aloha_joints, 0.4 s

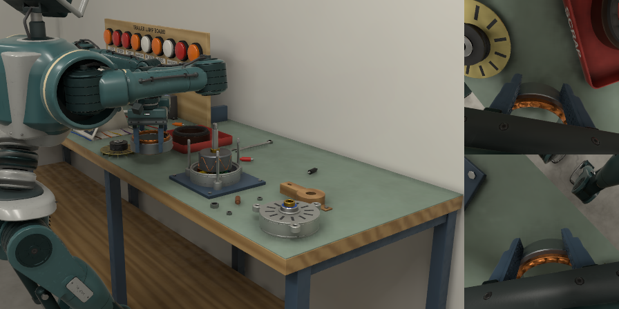R joints 92 11 -98 108 91 -84 41, 335 21 911, -3 -4 -100, -83 56 0, 57. L joints 88 39 -93 113 85 -87 -51, 411 131 917, 4 2 -100, 81 -58 1, 57. Torso joints 378. Base. Camera -467 -1500 1412, 56 77 -29, 81 -59 0
[1.542, 0.679, -1.629, 1.976, 1.478, -1.524, -0.888, 0.51, 1.605, 0.189, -1.711, 1.892, 1.591, -1.473, 0.723, 0.51, 0.378, 0.000, 0.000, 0.000]

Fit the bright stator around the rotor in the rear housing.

[1.677, 0.626, -1.547, 1.966, 1.669, -1.606, -0.861, 0.51, 1.719, 0.226, -1.571, 1.894, 1.717, -1.563, 0.702, 0.51, 0.384, 0.000, 0.000, 0.000]
